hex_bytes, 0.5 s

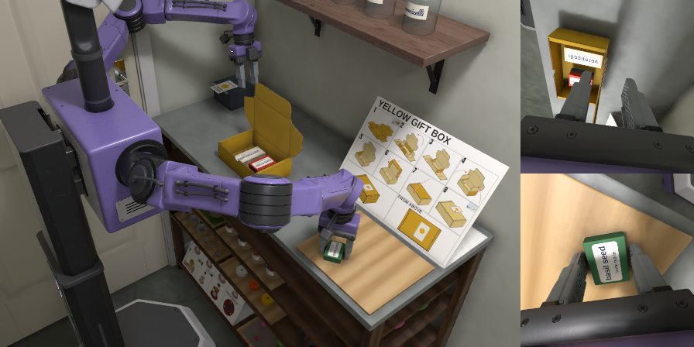R 201 956 888, 0 100 0, -94 0 33, 56. L -35 758 1429, 9 97 -21, 80 6 60, 40. Base. Camera 980, 0 62 78, 100 -1 0

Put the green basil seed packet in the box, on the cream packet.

8007FD8018008008007C880080080080080080092F800800800
